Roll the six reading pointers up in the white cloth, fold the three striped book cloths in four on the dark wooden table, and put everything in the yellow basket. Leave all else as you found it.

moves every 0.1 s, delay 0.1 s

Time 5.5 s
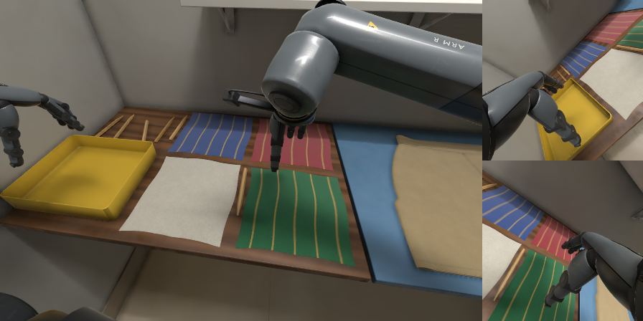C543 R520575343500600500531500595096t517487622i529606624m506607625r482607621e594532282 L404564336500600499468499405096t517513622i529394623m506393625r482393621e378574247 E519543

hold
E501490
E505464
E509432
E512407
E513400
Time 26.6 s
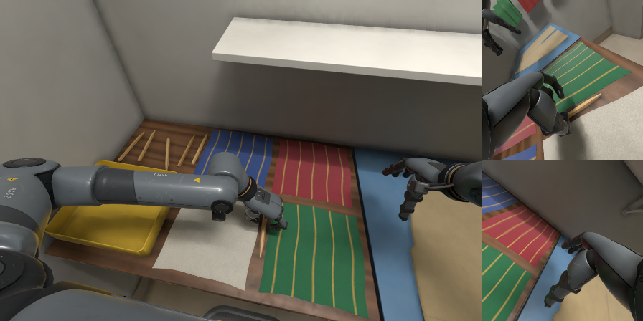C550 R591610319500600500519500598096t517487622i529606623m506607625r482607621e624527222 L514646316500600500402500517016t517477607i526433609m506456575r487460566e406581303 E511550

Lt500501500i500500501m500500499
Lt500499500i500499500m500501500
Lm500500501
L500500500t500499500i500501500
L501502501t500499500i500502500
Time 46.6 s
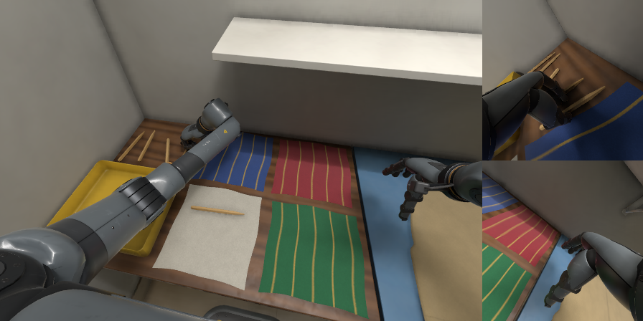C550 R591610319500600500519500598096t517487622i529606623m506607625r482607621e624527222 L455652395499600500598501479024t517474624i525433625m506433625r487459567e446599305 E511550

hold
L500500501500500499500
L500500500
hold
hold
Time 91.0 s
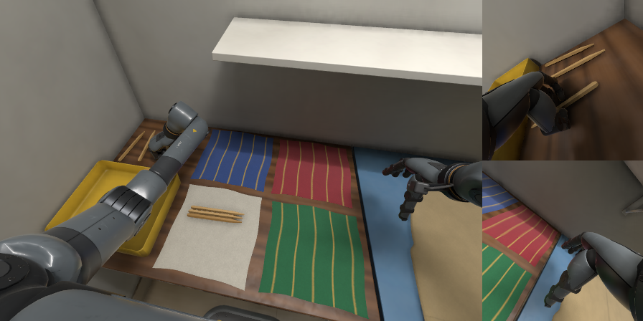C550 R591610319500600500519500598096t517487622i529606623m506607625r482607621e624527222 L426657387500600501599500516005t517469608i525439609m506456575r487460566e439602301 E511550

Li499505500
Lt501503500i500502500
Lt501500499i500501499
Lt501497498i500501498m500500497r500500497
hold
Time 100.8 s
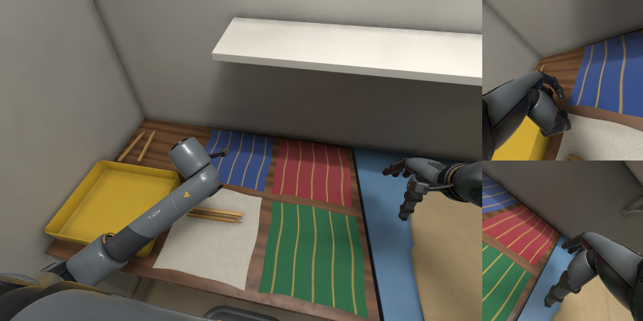C550 R591611319500600500519500598096t517487622i529606623m506607625r482607621e624527222 L460639355501600500554499416009t517472607i526435609m506457575r487460567e414614267 E511550

L477496526500485500500
L476496526500485501500e505495519
L475497525500485501500
L475498525500485500500
L474499524500485500500
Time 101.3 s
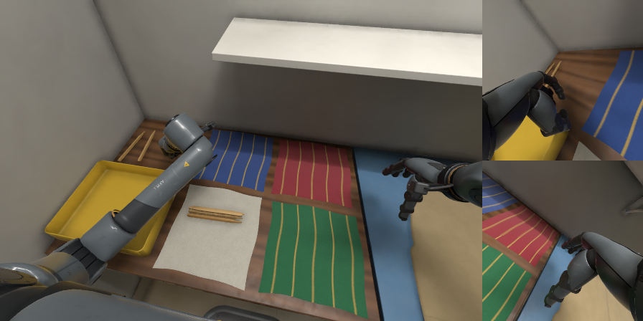C550 R591611319500600500519500598096t517487622i529606623m506607625r482607621e624527222 L447637369501600499575499434009t517472607i526435609m506457575r487460567e419613277 E511550

L473500524501486500500
L472502524500486500500
L471503524500487500500
L470504524500487501500
L468506524501487501500e501488519
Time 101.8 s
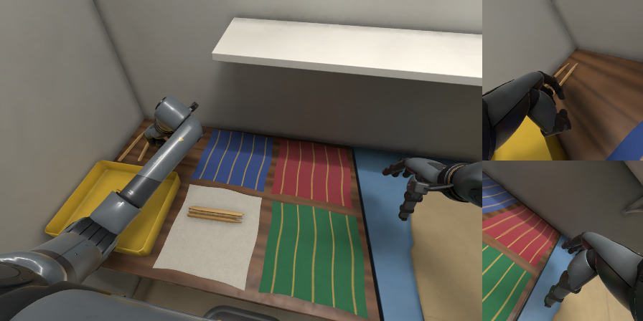C550 R591611319500600500519500598096t517487622i529606623m506607625r482607621e624527222 L432638382501600499590499456009t517472607i526435609m506457575r487460567e423609287 E511550

L468508522501487500500e501487518
L467510520500487500500e503488517
L468511517500488500500e503488517
L468512514501489500500
L470513510501491501500
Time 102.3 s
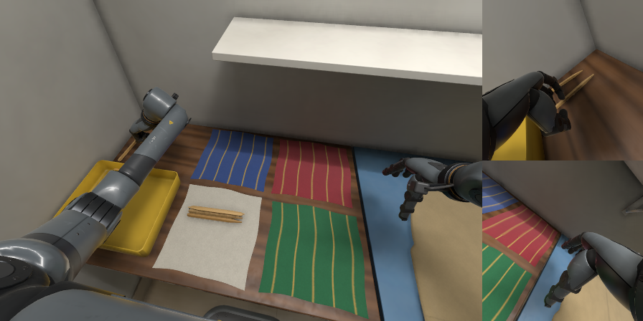C550 R591610319500600500519500598096t517487622i529606623m506607625r482607621e624527222 L414643393501600500598499479009t517472607i526435609m506457575r487460567e424602297 E511550

L475517507500493501500
L481519505500494500500
L490519504500496500500
L497517503
L500514502
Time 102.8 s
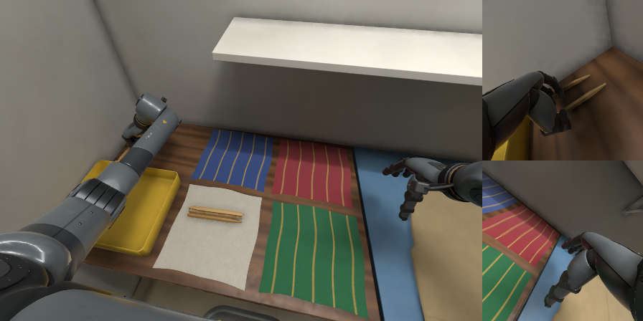C550 R591610319500600500519500598096t517487622i529606623m506607625r482607621e624527222 L404652396501600499600499490009t517472607i526435609m506457575r487460567e426598303 E511550

L500509502
L500504501501500500500
hold
hold
hold
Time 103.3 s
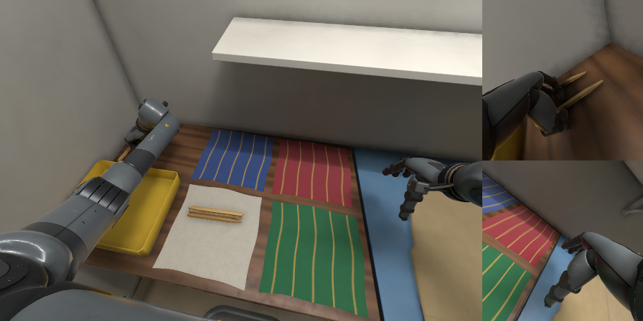C550 R591610319500600500519500598096t517487622i529606623m506607625r482607621e624527222 L404656397500600500600500490009t517472607i526435609m506457575r487460567e428597304 E511550

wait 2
L500501500
hold
L500501500
L500501500
hold
L500501499
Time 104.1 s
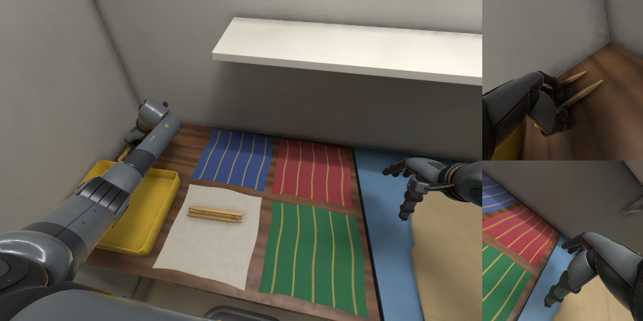C550 R591610319500600500519500598096t517487622i529606623m506607625r482607621e624527222 L403656397500600500600500490009t517472607i526435609m506457575r487460567e428597304 E511550

L500502499
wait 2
L500501500
Lt500497500i500504500
Lt500495500i500505500
Lt500496500
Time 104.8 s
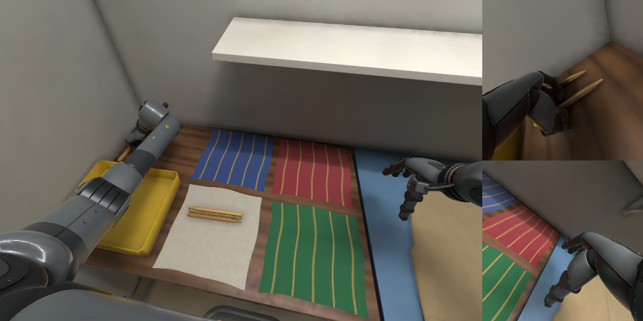C550 R591610319500600500519500598096t517487622i529606623m506607625r482607621e624527222 L403657397500600500600500490009t518471607i526436609m506457575r487460567e428598304 E511550

Li500505500
Li500505500
Lt500501500i500500501
L500501500t500500499i500500499m500500499r500500499
Lt500498498i500502498m500500497r500500497
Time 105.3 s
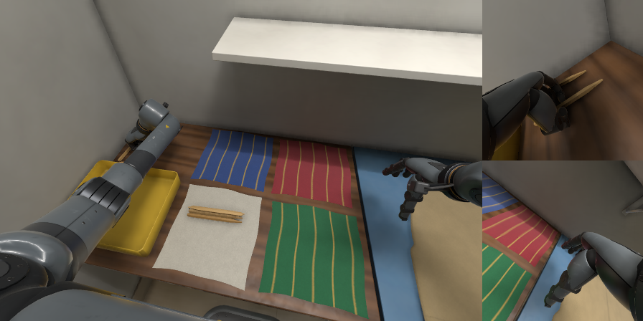C550 R591610319500600500519500598096t517487622i529606623m506607625r482607621e624527222 L403657397500600500600500490002t517468608i525442609m506457575r487460567e428598304 E511550

hold
Lt501497499i500504499m500500497r500500497
Lm500500497r500500497
Lm500500497r500500497
Lt500496499m500500497r500500497
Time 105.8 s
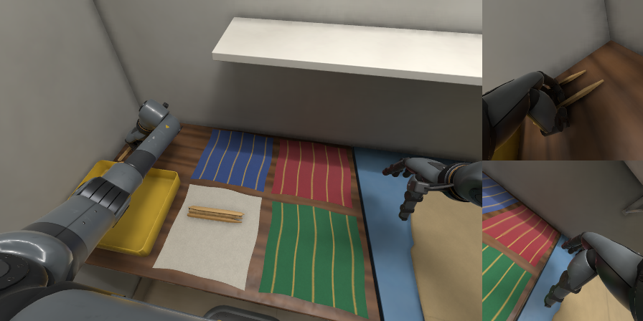C550 R591610319500600500519500598096t517487622i529606623m506607625r482607621e624527222 L403657397500600500600500490001t518468606i525443608m506456571r487460563e428597304 E511550

Lm500500497r500500497
Lm500500497r500499498
L500500500
L500498500
L500496500i500503499m500499499r500499499
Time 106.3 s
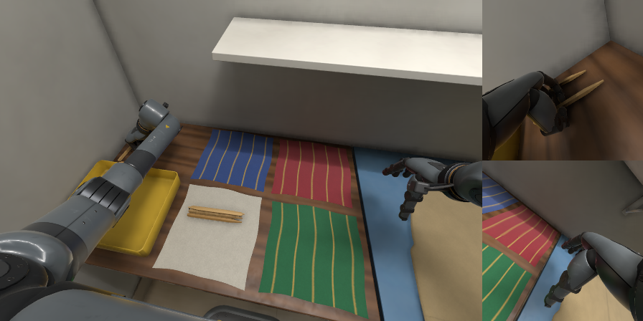C550 R591610319500600500519500598096t517487622i529606623m506607625r482607621e624527222 L403657397500600500600500490001t517467607i525443608m506456566r487459559e428597304 E511550

L499494500
L499491500t501497500i500503499m500499499r500499499
L500490500
L500490500
L500490500t501497499i500504498
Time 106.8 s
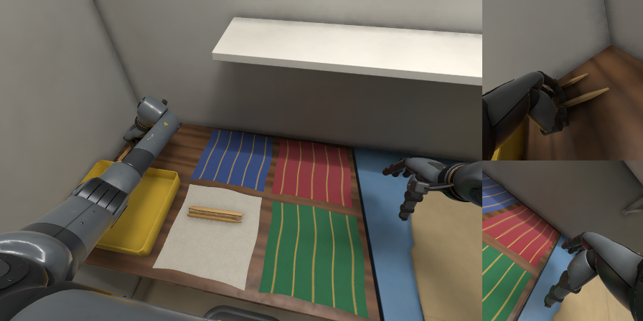C550 R591610319500600500519500598096t517487622i529606623m506607625r482607621e624527222 L404653397500600500600500490000t517466607i525444609m506455565r487458558e427597303 E511550

L500492500
L499496500
hold
L500499500
hold
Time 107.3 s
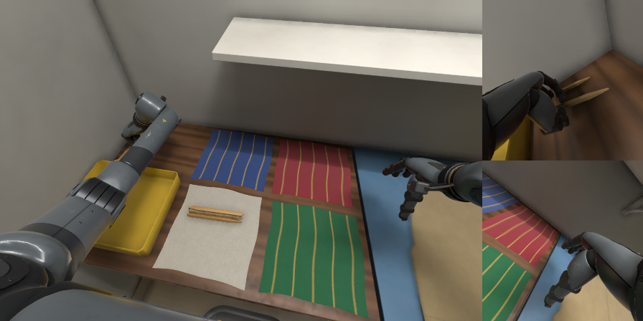C550 R591610319500600500519500598096t517487622i529606623m506607625r482607621e624527222 L403650397500600500600500490000t517466607i525444609m506455565r487458558e427597303 E511550

hold
L502498499
L505496499500501500500
L508494498500502500500
L511491496500502500500
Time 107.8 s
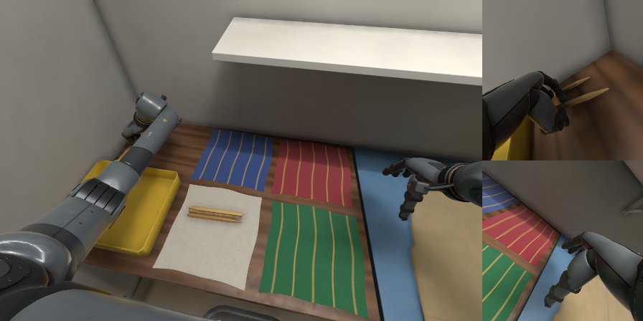C550 R591610319500600500519500598096t517487622i529606623m506607625r482607621e624527222 L404649397500600500599500490000t517466607i525444609m506455565r487458558e427598303 E511550

L514488495500502500500
L517487495500503500500
L520487494500504501500
L522488492499505501500
L525491491499506500500
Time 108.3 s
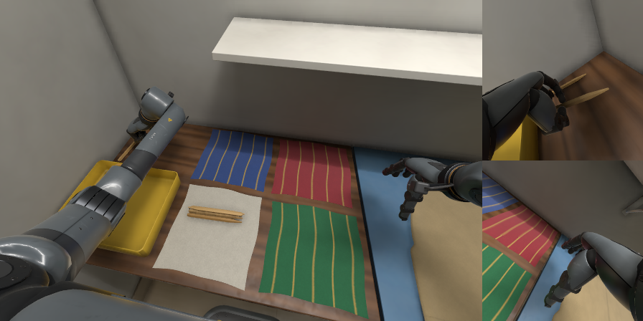C550 R591610319500600500519500598096t517487622i529606623m506607625r482607621e624527222 L413643394500600501599500484000t517466607i525444609m506455565r487458558e426601300 E511550

L528494490500508500500
L530496488500510500500
L532497486500511500500e498509488
L532497484500511500500
L531497483499510500500
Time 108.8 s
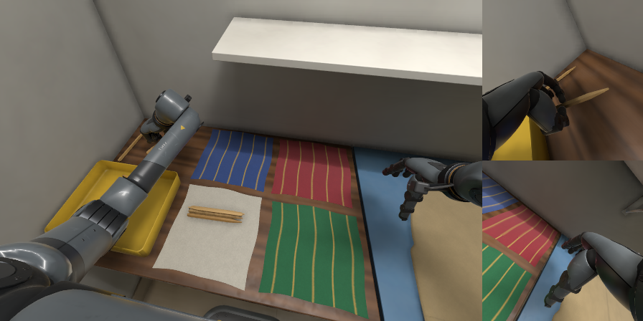C550 R591610319500600500519500598096t517487622i529606623m506607625r482607621e624527222 L429640388499600501595501468000t517466607i525444609m506455565r487458558e427606294 E511550

L531498483499510499500
L530498483500511500500
L528499482500511500500
L527499481500511500500
L525499481500510500500
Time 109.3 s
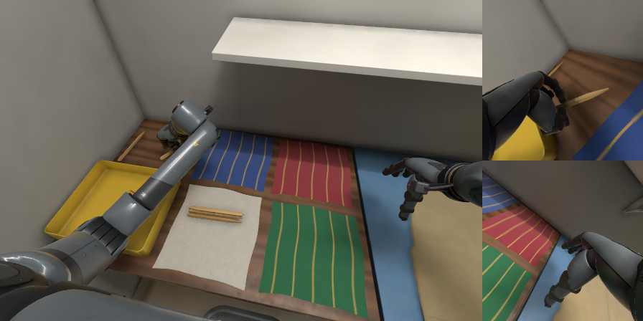C550 R591610319500600500519500598096t517487622i529606623m506607625r482607621e624527222 L445639379499600500587501450000t517466607i525444609m506455565r487458558e427611287 E511550

L524499481499511500500e496505490
L522500482499512499500
L519501482500513499500
L518501481500513500500
L517501479500513500500
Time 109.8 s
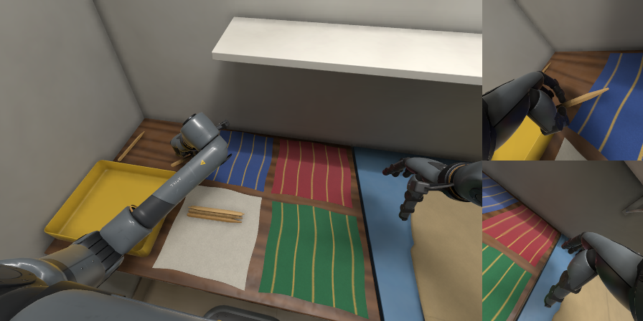C550 R591610319500600500519500598096t517487622i529606623m506607625r482607621e624527222 L458639369500600500573500432000t517466607i525444609m506455565r487458558e425614280 E511550

L517502478500514500500
L516503478500514500500
L514504478500514500500
L514504477500514500500e486499485
L513505475500513500500
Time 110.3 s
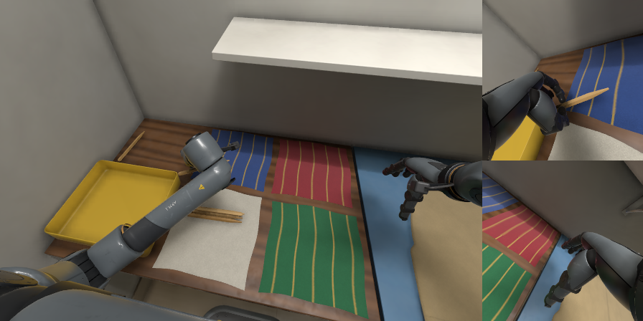C550 R591610319500600500519500598096t517487622i529606623m506607625r482607621e624527222 L467640357499600500553500415000t517466607i525444609m506455565r487458558e420615272 E511550

L511506474500513499500
L510506475500514499500
L510506474500514500500
L508506474500513500500
L507507474500512500500
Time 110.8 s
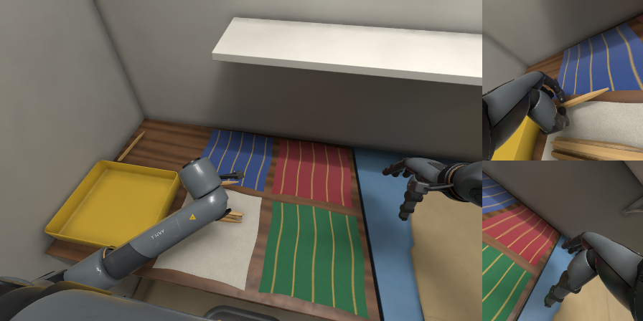C550 R591610319500600500519500598096t517487622i529606623m506607625r482607621e624527222 L473644343500600500530501405000t517466607i525444609m506455565r487458558e413614263 E511550

L505507472500509500500e484493483
L503507471499507500500e485493482
L501508473499506500500e488494482
L501509479500505500500e490495485
L501509487500503500500
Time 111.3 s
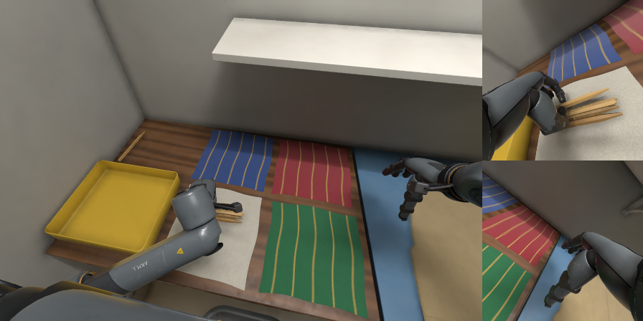C550 R591611319500600500519500598096t517487622i529606623m506607625r482607621e624527222 L476648328499600500513500401000t517466607i525444609m506455565r487458558e405611253 E511550

L501508493500502499500
L500508498
L499507500500501500500
L500504500
hold
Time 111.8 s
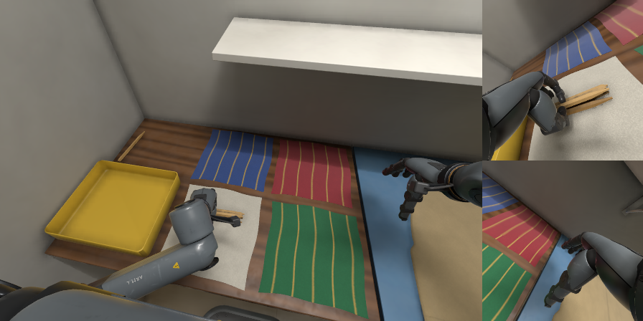C550 R591610319500600500519500598096t517487622i529606623m506607625r482607621e624527222 L476652324500600500509500400000t517466607i525444609m506455565r487458558e403610249 E511550

hold
hold
Lt501498500i500503499
Lt500499500i500501500
Lt500501500i500499500
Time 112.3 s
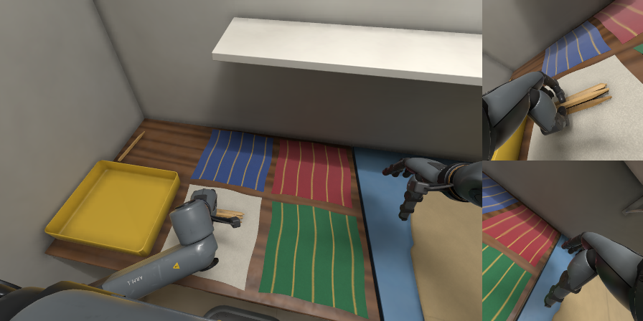C550 R591610319500600500519500598096t517487622i529606623m506607625r482607621e624527222 L476652324500600500509500400000t517466607i525444609m506455565r487458558e403610249 E511550

Lt500502500i500498500
Lt500503500i500497500
Lt500503500i500497500
Lt500505500i501493500m500501504r500501504
Lm500500506r500501505
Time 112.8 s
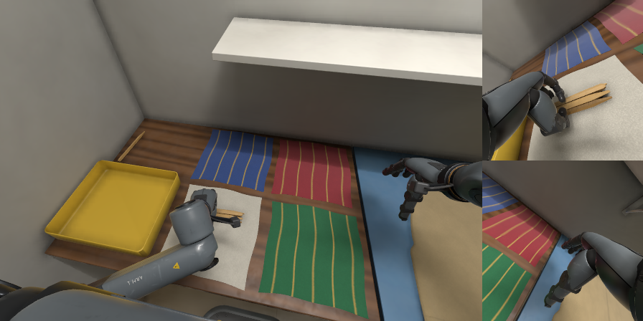C550 R591610319500600500519500598096t517487622i529606623m506607625r482607621e624527222 L476652324500600500509500400004t517468607i525441609m506455565r487458558e403610249 E511550

Lm500500506r500501505
Lt500501500m500500506r500501505
hold
Lr500500503
Lm500500501
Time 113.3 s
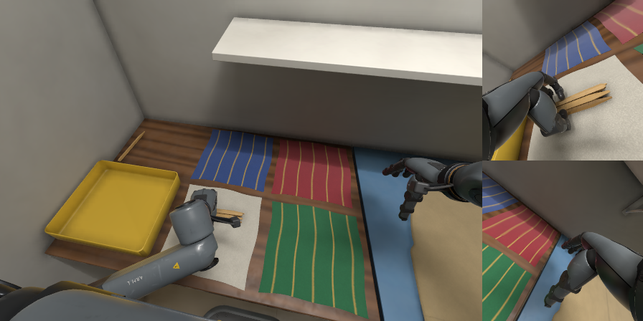C550 R591610319500600500519500598096t517487622i529606623m506607625r482607621e624527222 L476652324500600500509500400010t517472607i526435609m506456574r487460565e403610249 E511550

Lr500500501
hold
L499497500
L499488501
L499479503500498500500
L498476510500495500500
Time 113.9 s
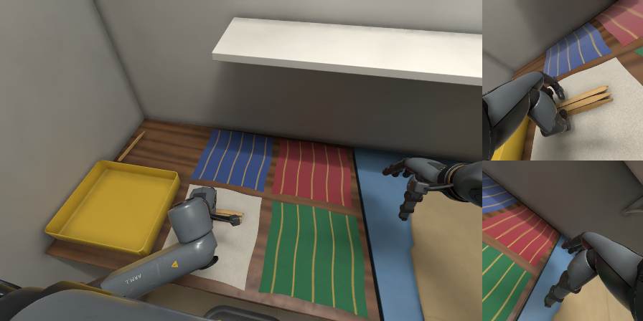C550 R591610319500600500519500598096t517487622i529606623m506607625r482607621e624527222 L476649325500600500509500400010t517472607i526435609m506456575r487460567e403610250 E511550

L496479518499494500500
L495486524499494500500
L495492523500495500500e507503518
L497496513e502500511
hold
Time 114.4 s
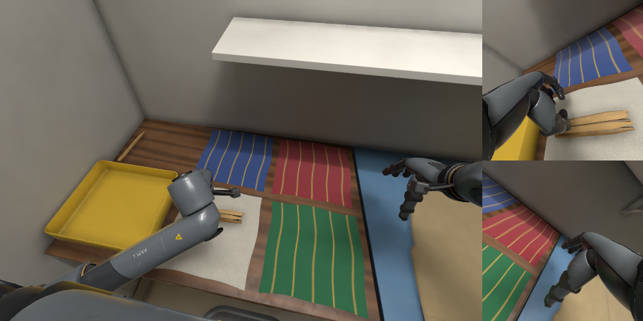C550 R591610319500600500519500598096t517487622i529606623m506607625r482607621e624527222 L474640335500600500519500402010t517472607i526435609m506456575r487460567e407612257 E511550

hold
hold
hold
L499500503500499500500t500501500i500499500
L497499505500497500500t500507501i501493500
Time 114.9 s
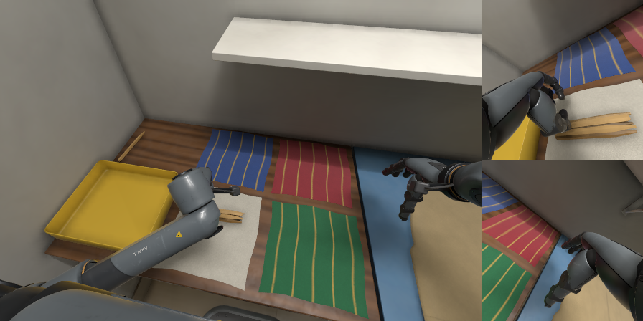C550 R591610319500600500519500598096t517487622i529606623m506607625r482607621e624527222 L474641335500600500519500402010t517472607i526435609m506456575r487460567e407612258 E511550

L496498507500496500500t500511502i501488500
L496497510500496500500t500514505i501484506
L494496513500495500500t500517511i501483513
L492496515500493500500t500519514i501485514
L490496518500492500500t500520510i501484509
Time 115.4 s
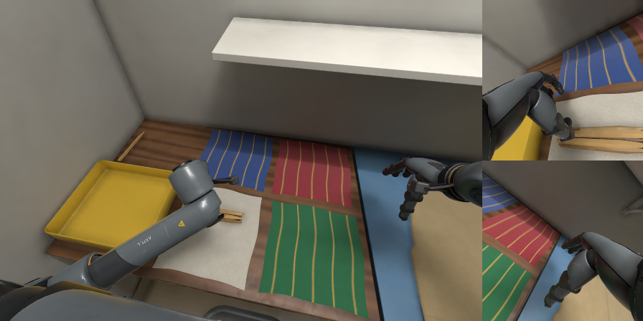C550 R591610319500600500519500598096t517487622i529606623m506607625r482607621e624527222 L471639340500600500528500404038t517490616i527415619m506456575r487460567e409613260 E511550

L488495521500491500500t500518503i501487503
L486495522500490500500t500512499i501490500
L485495524500489500500i501492499
L484496524500489501500t500503499
L482496524500489501500
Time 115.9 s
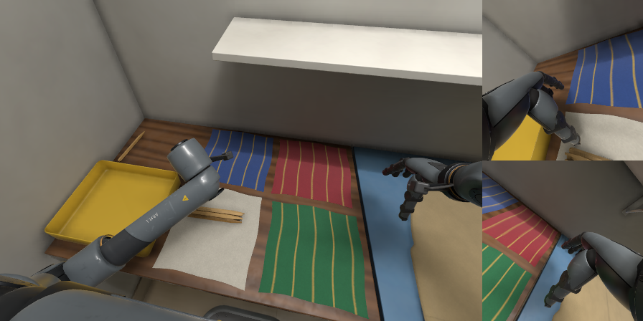C550 R591610319500600500519500598096t517487622i529606623m506607625r482607621e624527222 L464637352500600500545500411070t517512622i529396624m506456575r487460567e414614267 E511550

L481497523500488500500e504497515
L481497522500488500500
L480497521500489500500
L481498520500489500500
L480499519500489500500
